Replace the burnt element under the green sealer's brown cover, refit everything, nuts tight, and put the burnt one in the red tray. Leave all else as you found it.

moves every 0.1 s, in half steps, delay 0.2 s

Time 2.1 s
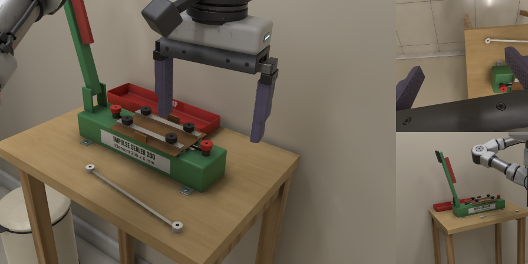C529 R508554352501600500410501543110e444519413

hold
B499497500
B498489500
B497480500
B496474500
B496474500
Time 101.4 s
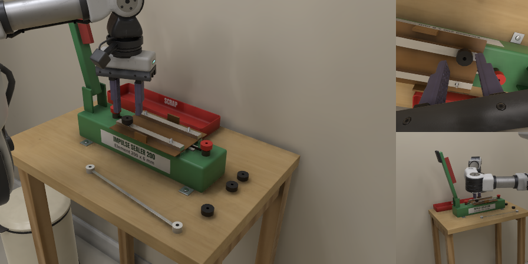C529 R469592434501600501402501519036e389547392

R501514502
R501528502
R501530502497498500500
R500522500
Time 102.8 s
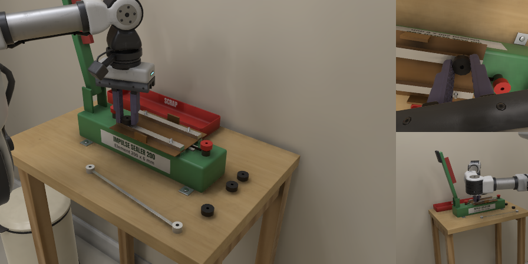C529 R469598434501600500402501521023e389550392

R500500500500486500500
R500500500500468500500
R500500500500438500500e498506501
R500500500500410500500
R500500500500398500500
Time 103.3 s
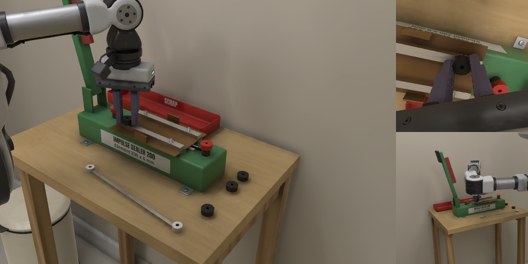C529 R469598434501600500400501510022e389549392

R500500500500394500500
R500500500500394500500
R503500500500394500500
R503500500500394500500
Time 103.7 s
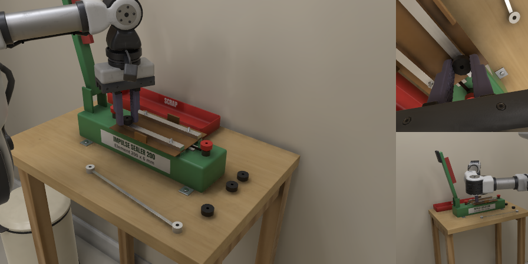C529 R469598434501600500419501441022e389549391

R501500502500396500500e500498500
R501500502500396500500
R501500502500394500500
R501500502500394500500
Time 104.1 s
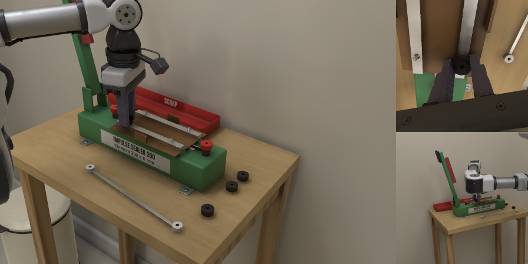C529 R469598434501600500486501401022e388548391

R501500502500396500500e500496500
R501500502500396500500
R501500502500394500500
R501500502500394500500
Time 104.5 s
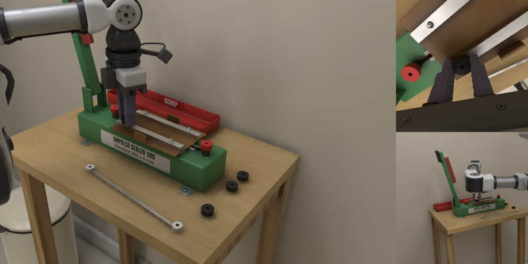C529 R469598434501600501560500420022e388547391

R501500502500396500500e500496500
R501500502500396500500
R501500502500394500500
R501500502500394500500
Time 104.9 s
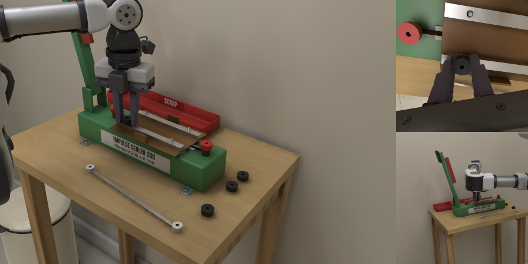C529 R469598434501600501597499478022e388545391

R501500502500394500500
R501500502500394500500e500496500
R501500502499396498500
R500500500499396498500
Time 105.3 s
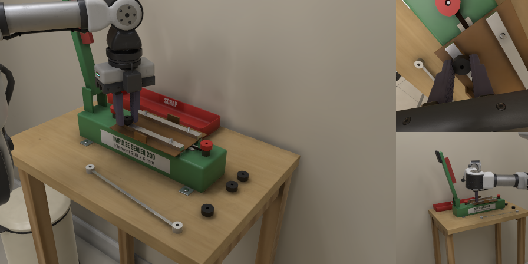C529 R469598434501600501578499562022e389543391

R500500500500402500500
R500500500500438500500
R500500500500478500500
hold
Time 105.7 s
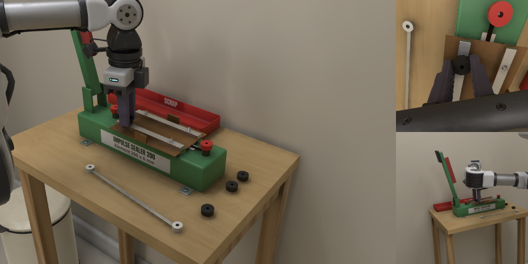C529 R469598434501600501521499598022e389541391

hold
R500500500500500500510
R500500500500500500509
hold
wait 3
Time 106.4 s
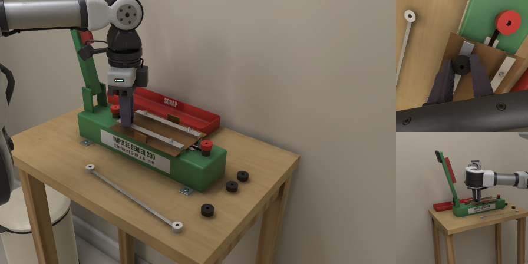C529 R469598434501600501503499600022e389541391

R500500500500526500500
R500500500500570500500
R500500500500600500500e498518501
R500500500500608500500
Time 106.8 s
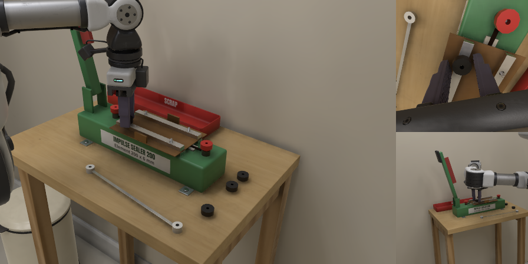C529 R469598434501600501511499599031e389541391

R500500500500610500500
R501500502500612500500
R501500502500610500500
R500500500500610500500
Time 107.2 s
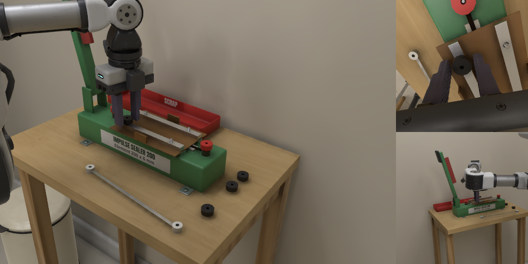C529 R469598434501600501578499563031e389544391

R500500500500610500500
R500500500500610500500e501514502
R500500500500610500500
R500500500500612500500
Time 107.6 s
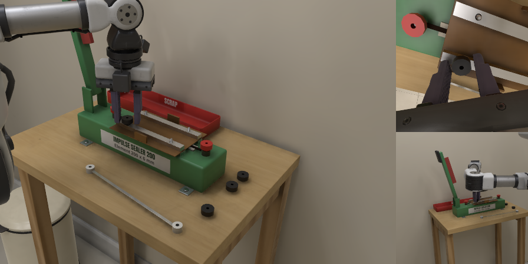C529 R469598435501600501599500484031e389545391

R500500500500612500500
R500500500500610500500
R500500500499610498500
R500500500499610498500
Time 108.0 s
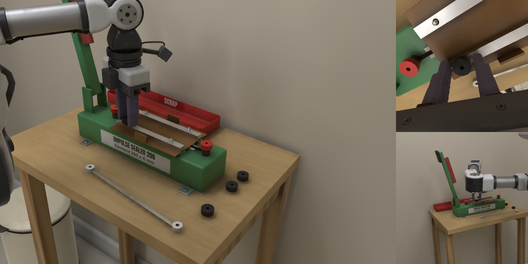C529 R469598435501600501563500422031e389547391

R500500500500610500500
R500500500500610500500e501510502
R500500500500610500500
R500500500500610500500
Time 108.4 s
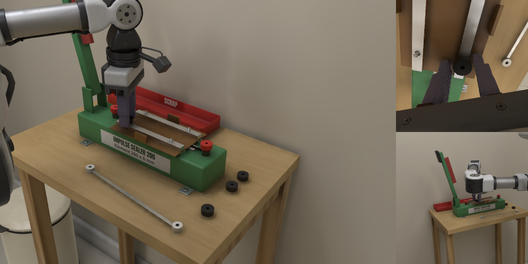C529 R469598434501600500475501403031e389548391

R500502500500612500500
R500500500500612500500
R500500500500610500500
R500500500500610500500e501508502
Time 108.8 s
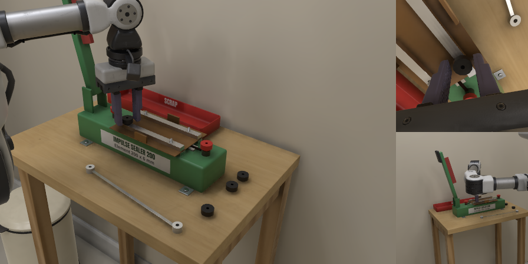C529 R469598435501600500411501454031e389549392

R500500500500610500500
R500500500500610500500
R500500500500586500500
R500500500500542500500
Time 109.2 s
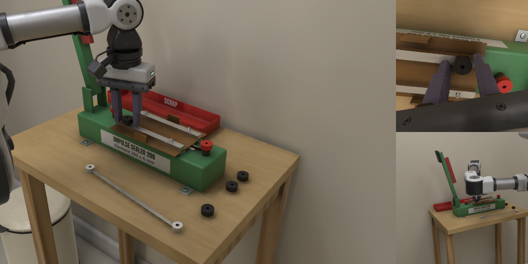C529 R469598434501600500403501525031e389550392

hold
hold
R500500500500500500469
hold
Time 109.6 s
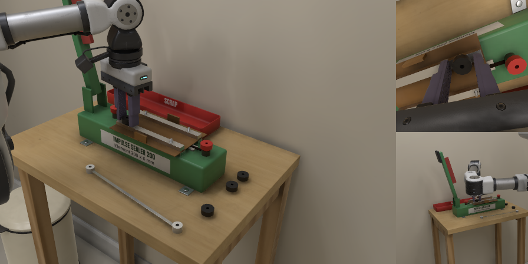C529 R469598434501600500427500568031e389550392

hold
hold
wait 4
R500500500500474500500
R500500500500430500500
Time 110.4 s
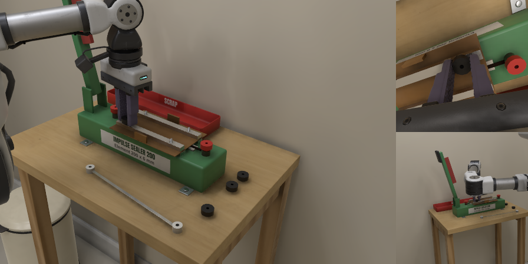C529 R469598435501600500427500568023e389550392

R500500500500400500500e501500502
R500500500500392500500
R500500500500390500500
R502500499500388500500
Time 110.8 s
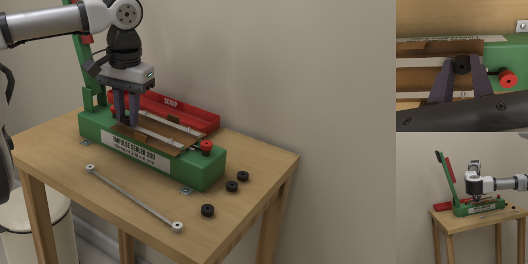C529 R469598435501600500405501530023e389550392

R502500499500388500500e501502502
R502500499498390501500
R502500499500390500500
R502500499500390500500
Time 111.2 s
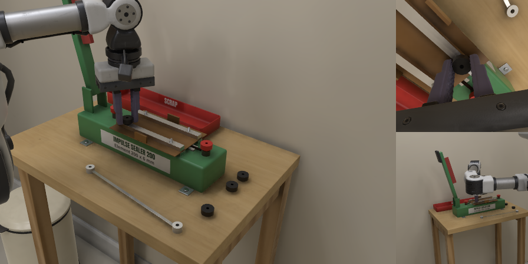C529 R469598435501600501409501458023e389550391

R503500500499390498500
R503500500499390498500
R503500500500390500500
R503500500500388500500
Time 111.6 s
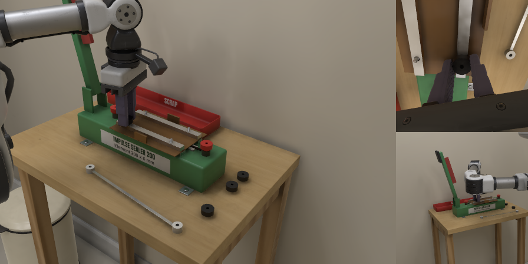C529 R469598434501600501469501405023e389548391

R503500500500388500500
R503500500502390499500e500502500
R501500502502390499500
R502500503500390500500
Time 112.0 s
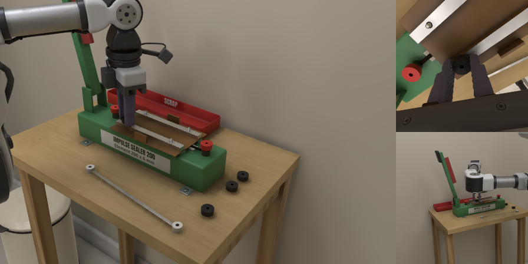C529 R469598434501600500559500419023e389546391

R502500503500390500500
R502500503500388500500
R501500502500388500500
R500500503501390502500
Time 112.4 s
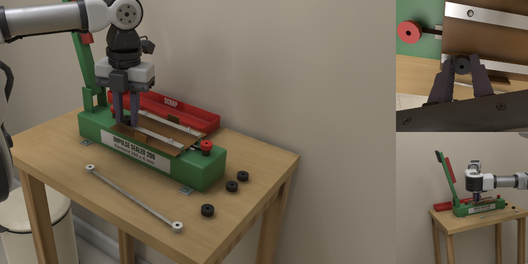C529 R469598434501600500599499489023e389546391

R500500503501390502500
R500500503500388500500
R500500503500388500500e503492500
R500500503500390500500
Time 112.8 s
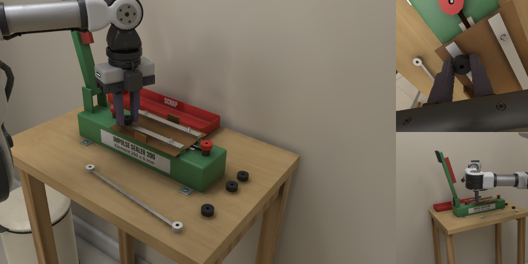C529 R469598434501600500575499566022e389543391

R498500501500414500500
R498500501500458500500
hold
hold
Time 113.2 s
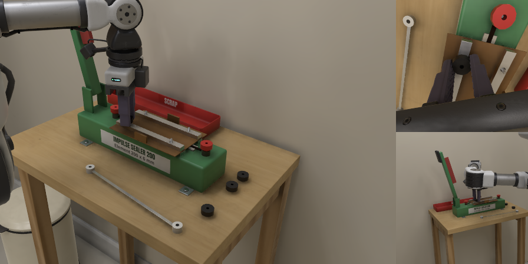C529 R469598434501600501508499600022e389541391

R498500501500500500510
R498500501498500501509
hold
hold
R500500500500508500500
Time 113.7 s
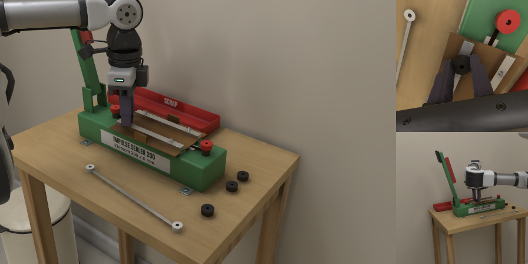C529 R469598434501600501503499600022e389541391

R502500499500548500500
R500500500500588500500e498518501
R500500500500606500500
R500500500500610500500
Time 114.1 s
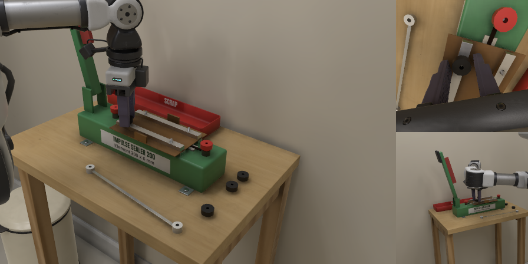C529 R469598434500600500518500598031e389541391

R500500500502612499500
R500500500502610499500
R500500500500610500500
R502500499500610500500
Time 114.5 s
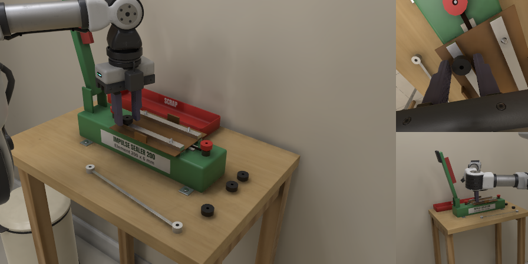C529 R469598434501600501584499554031e389544391

R502500499500610500500e501512502
R500500500500612500500
R498500501500612500500
R498500501500610500500
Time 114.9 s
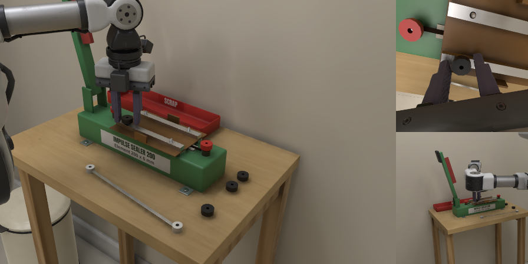C529 R469598434501600501597499474031e389546391

R500500500500610500500
R502500499500610500500
R500500500500610500500e501512502
R500500500500610500500
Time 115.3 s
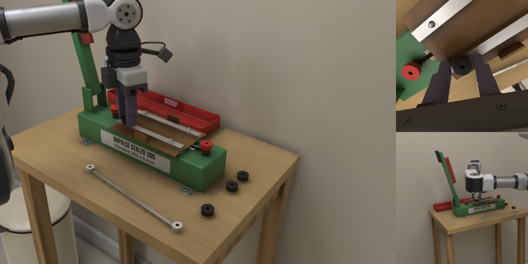C529 R469598434501600501545500411031e389547391

R500500500500610500500
R500500500500612500500
R500500500500612500500
R500500500500610500500e501512502
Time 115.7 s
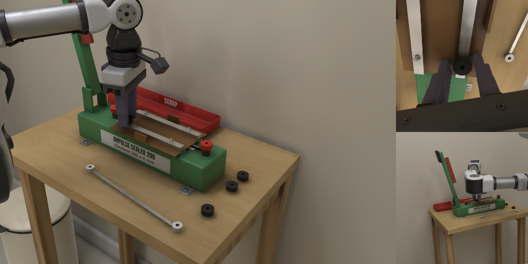C529 R469598434501600500465501406031e389549391

R500500500500610500500
R500502500500610500500
R500500500500610500500
R500500500500610500500
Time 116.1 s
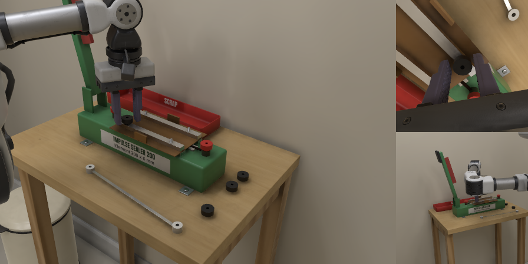C529 R469598434501600500407501464031e389550392

R500500500500610500500
R500500500500604500500
R500500500500564500500
R500500500500522500500
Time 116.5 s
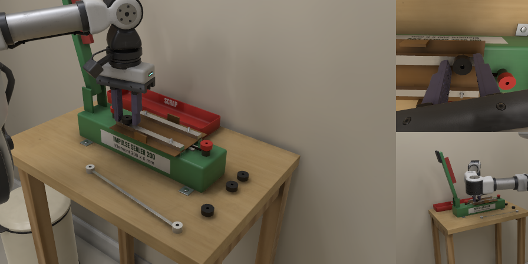C529 R469598434501600500410501544031e389550392

hold
R500500500500500500469
hold
hold
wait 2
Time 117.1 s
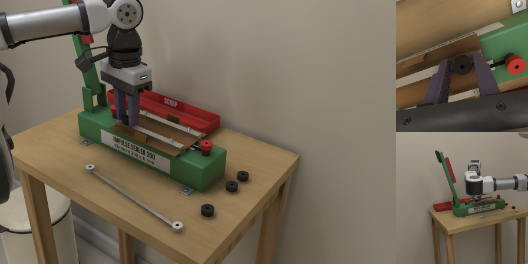C529 R469598434501600500427501568031e389550392

hold
R500500500500492500500
R500500500500454500500e500504500
R500500500500412500500
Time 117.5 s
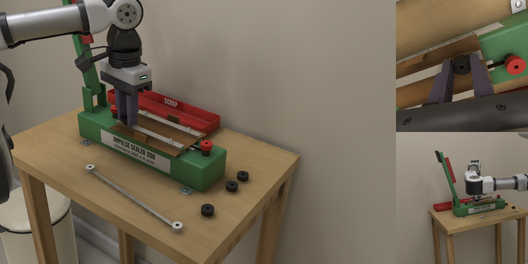C529 R469598434501600500427501568023e389550392

R502500499500394500500
R502500499500390500500
R502500499500390500500e498502501
R502500499500390500500
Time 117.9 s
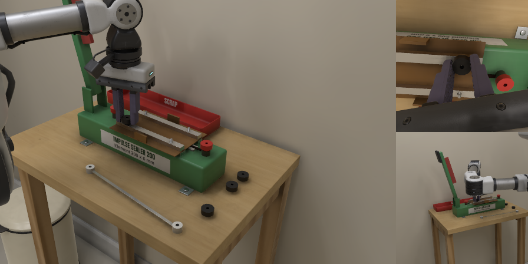C529 R469598435501600500402501520023e389550392

R502500499500390500500
R502500499500390500500
R502500499500388500500
R502500499499388498500
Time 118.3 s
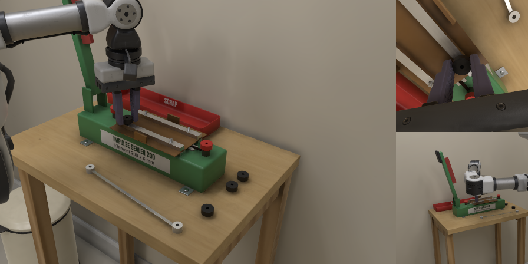C529 R469598435501600501419501441023e389550391

R503500500499390498500
R503500500500390500500e500498500
R503500500500390500500
R503500500500390500500
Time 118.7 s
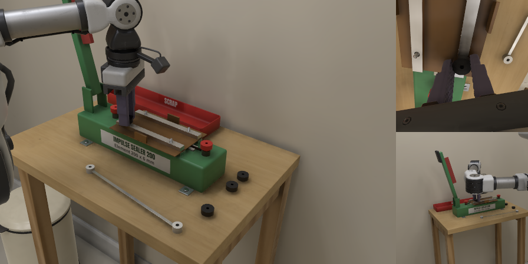C529 R469598434501600500490501401023e389548391

R503500500500390500500
R503500500502388499500e500498500
R501500502502388499500
R501500502500390500500
